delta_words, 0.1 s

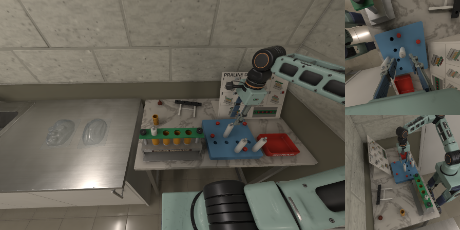R 302 453 401, 0 100 0, -3 0 100, 43. Base. Camera 646, 0 74 68, 100 0 0

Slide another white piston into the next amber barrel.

R down 13 tipaway 0
